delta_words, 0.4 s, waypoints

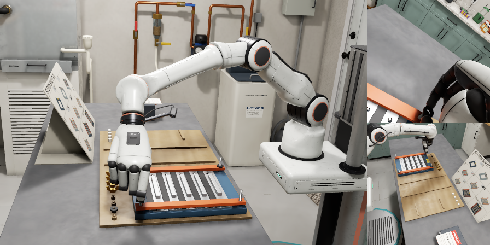R -88 576 994, 0 100 0, 9 0 -100, 8, tips 24 44 154, 26 82 156, 9 64 90, -14 61 81, -31 59 73. Base. Camera 645, 2 34 94, 100 -5 0

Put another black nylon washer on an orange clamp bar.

R left 1 down 7 near 1 close 8t501504499i501496498m500500500r500500500l501500500 B500500500
